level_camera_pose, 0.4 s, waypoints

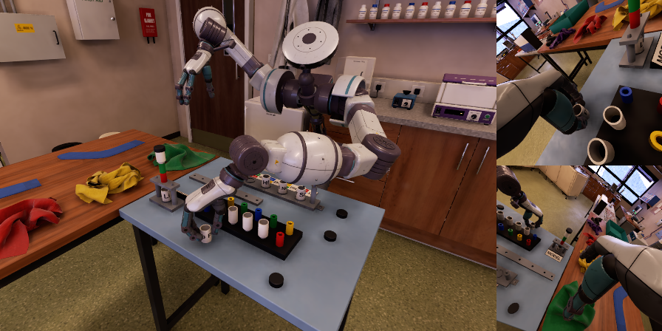R -188 223 1037, 0 100 0, -59 0 -81, 119, tips 21 -14 152, 30 130 154, 6 130 155. L -112 490 580, 0 100 0, 95 0 33, 24, tips 21 -34 153, 34 -79 155, 9 -78 155. Camera 1374, 0 45 90, 100 -1 0
R453556509500600500441500419119t500500500i500500500m500500500 L472623395500600500595500533024t500500500i500500500m500500500

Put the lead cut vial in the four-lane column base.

L472619395501600500595500533007t501489498i499504498m499506498
